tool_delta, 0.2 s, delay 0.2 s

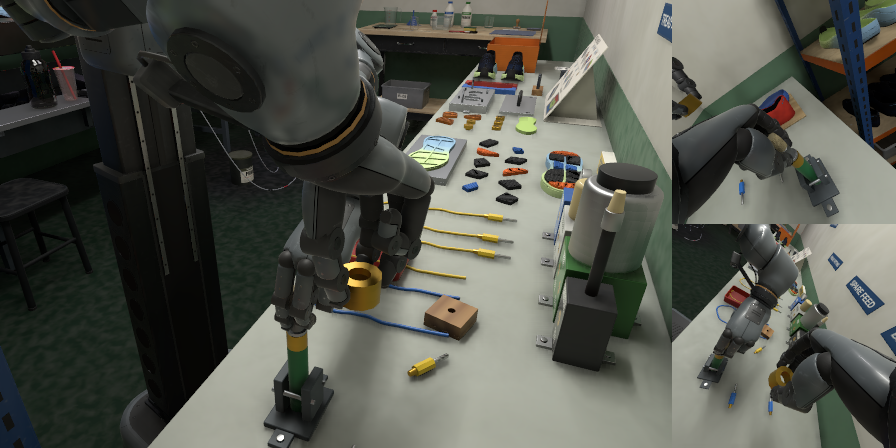R 16 211 320, -1 100 0, 63 1 78, 26, tips 17 26 123, 25 68 125, 6 69 124, -14 43 56. L -38 339 442, -14 99 -7, 36 11 93, 0, tips 16 -40 122, 25 -64 125, 6 -49 122, -14 -43 56. Base. Camera 487, 0 46 89, 100 0 0

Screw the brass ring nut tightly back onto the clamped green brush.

R500500500500500500486t504533487i499482494m500483493r500500500 L499500503500500500500t507473486i498525489m500499500r500500500 B500500500
